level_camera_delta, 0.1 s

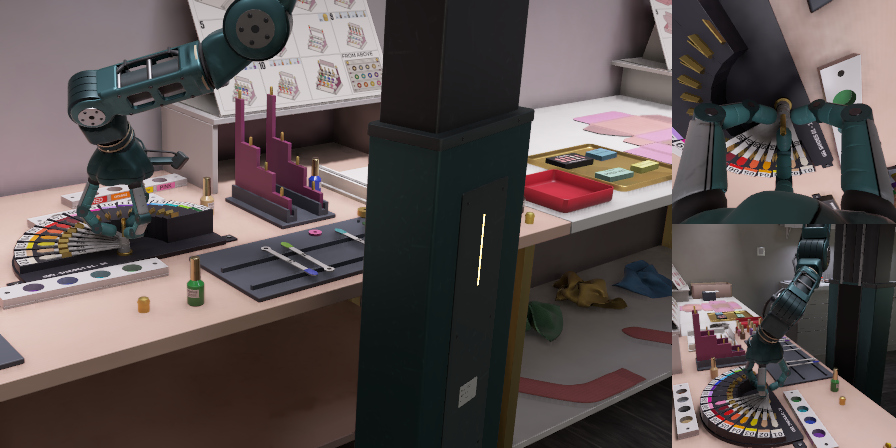R -316 525 1401, 1 100 0, -30 0 -95, 19, tips 0 -18 136, 15 9 136, -16 9 136. Base. Camera 564, 1 33 94, 100 -4 0

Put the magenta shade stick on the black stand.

R505473503500501500501t500501500i500500500m500500500 B500500500
